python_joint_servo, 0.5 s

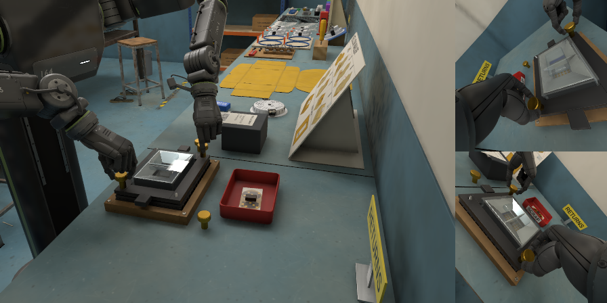R joints 94 62 -114 135 42 -53 63, 421 -151 76, 0 0 -100, 89 46 0, 10, tips 11 23 104, 14 56 105, 6 36 53, -8 33 49, -18 33 44. L joints 109 32 -130 109 71 -24 38, 498 47 75, -1 1 -100, -61 79 1, 10, tips 12 -24 104, 13 -57 105, 6 -36 54, -8 -34 49, -18 -33 44. Torso joints 660. Base. Camera 929 -600 473, -43 77 -47, 87 49 -1
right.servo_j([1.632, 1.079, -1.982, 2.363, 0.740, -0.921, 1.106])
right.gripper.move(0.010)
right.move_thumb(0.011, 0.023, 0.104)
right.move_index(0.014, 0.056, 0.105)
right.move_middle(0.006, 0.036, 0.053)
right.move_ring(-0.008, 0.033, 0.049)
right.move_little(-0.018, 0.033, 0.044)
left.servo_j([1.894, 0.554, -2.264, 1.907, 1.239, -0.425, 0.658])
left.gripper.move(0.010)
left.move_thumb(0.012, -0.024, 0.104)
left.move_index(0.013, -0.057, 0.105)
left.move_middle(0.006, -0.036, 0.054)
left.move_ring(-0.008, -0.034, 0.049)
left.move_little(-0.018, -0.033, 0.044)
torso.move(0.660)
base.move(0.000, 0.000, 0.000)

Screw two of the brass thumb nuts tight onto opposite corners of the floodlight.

right.servo_j([1.673, 0.854, -2.037, 2.398, 0.666, -1.368, 1.852])
right.gripper.move(0.000)
right.move_thumb(0.016, 0.035, 0.101)
right.move_index(0.015, 0.043, 0.101)
right.move_middle(0.006, 0.038, 0.053)
right.move_ring(-0.009, 0.035, 0.047)
right.move_little(-0.018, 0.035, 0.042)
left.servo_j([1.617, 0.600, -1.915, 1.606, 2.126, -0.780, -0.924])
left.gripper.move(0.000)
left.move_thumb(0.013, -0.035, 0.101)
left.move_index(0.016, -0.039, 0.100)
left.move_middle(0.006, -0.038, 0.053)
left.move_ring(-0.008, -0.035, 0.048)
left.move_little(-0.018, -0.034, 0.043)
torso.move(0.663)
